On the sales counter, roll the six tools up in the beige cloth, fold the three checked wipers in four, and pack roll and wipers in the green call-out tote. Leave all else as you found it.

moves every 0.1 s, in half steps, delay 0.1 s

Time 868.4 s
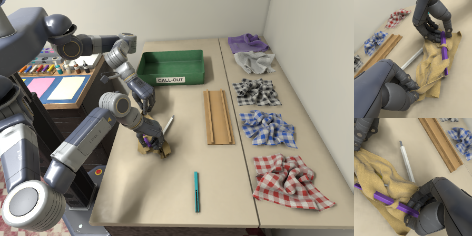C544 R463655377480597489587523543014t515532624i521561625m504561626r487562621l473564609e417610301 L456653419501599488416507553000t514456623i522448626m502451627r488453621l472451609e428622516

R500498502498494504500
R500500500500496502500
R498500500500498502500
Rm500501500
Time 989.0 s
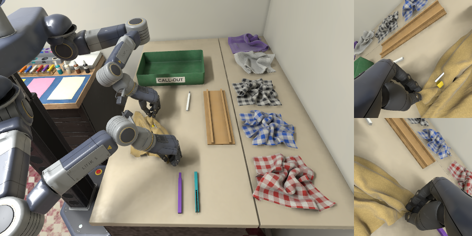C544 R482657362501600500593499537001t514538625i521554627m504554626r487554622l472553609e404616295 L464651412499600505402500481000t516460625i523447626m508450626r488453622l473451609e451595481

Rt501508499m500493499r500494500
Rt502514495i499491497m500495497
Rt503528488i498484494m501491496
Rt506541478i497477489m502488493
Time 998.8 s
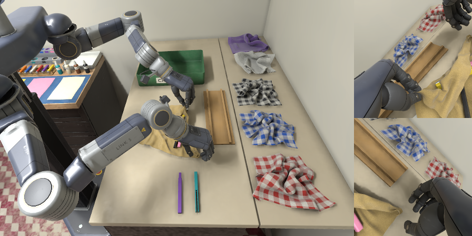C544 R507648361500600501599500513028t511523624i521572625m504559625r487560622l472562609e422610306 L499643416516598493408517535000t517460625i523447627m508450626r488453622l473451609e443594504

R478480507508508500500
R469486513510510500500 L500496502
R463490517512512500500 L500494502498502500500
R461494519514512501500 L500490502496504500500
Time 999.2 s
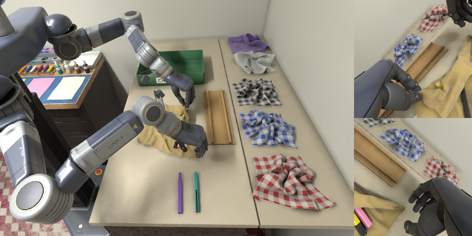C544 R502645363500600507600499507028t511523624i521572625m504559625r487560622l472562609e420609303 L500643416516598493408517535000t517460625i523447627m508450626r488453622l473451609e442594504

R461496519516514501500 L502488502492504500500
R461496521516514501500e484510491 L504486502492506500500
R465496519514512501500 L504488502492506500500
R469496515510508500500 L502488502492504500500
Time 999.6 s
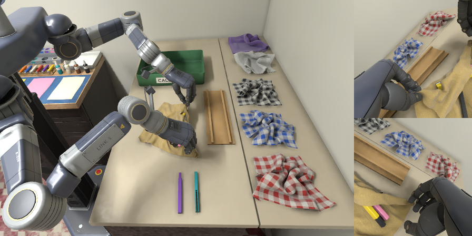C544 R494644367502598519600499497028t511523624i521572625m504559625r487560622l472562609e416612301 L501640416516598488409519538000t517460625i523447627m508450626r488453622l473451609e441595507

R478498511508506502500 L500492502494504500500
R486498507506504502500 L500494502
R492498504502502500500
hold
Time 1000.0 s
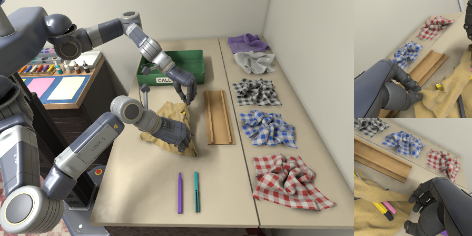C544 R490643370502597524600500492028t511523624i521572625m504559625r487560622l472562609e414614300 L501639416516597484410521539000t517460625i523447627m508450626r488453622l473451609e440596508

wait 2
Rt504506500i500496500m500503500r500503500l500503500
Ri500491500
Ri500496500
Rt502504500i500496500
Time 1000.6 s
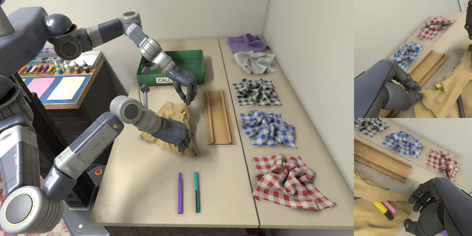C544 R490643369502597524600500492023t513527624i521568625m504561625r487562622l472564609e414614300 L501639416516597484410521539000t517460625i523447627m508450626r488453622l473451609e440596508

Rm500499500
Rt502514496i500492498m501496499
Rt501504500i500498500m500499500
Rt501514496i500493498m500497499
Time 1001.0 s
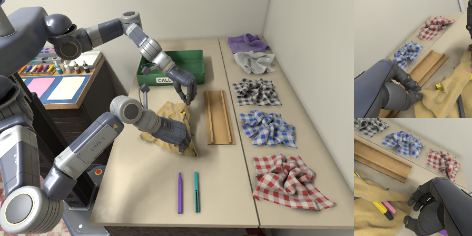C544 R490643369502597524600500492015t515532623i521563625m504561625r487563622l472565609e414614300 L501639416516597484410521539000t517460625i523447627m508450626r488453622l473451609e440596508

Rt499493502i500504501m500502501
Rt499494502i500502501m500502501
hold
hold
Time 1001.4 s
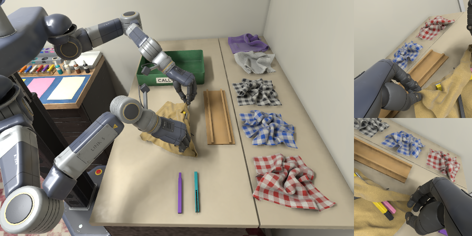C544 R490643369502597524600500492014t515533624i521563625m504561625r487563622l472565609e414614300 L501639416516597484410521539000t517460625i523447627m508450626r488453622l473451609e440596508

Ri500499500
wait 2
R498500504500502500500
R498500506502504500500 L498498500498502502500
R496502508504504498500 L498498502498504502500
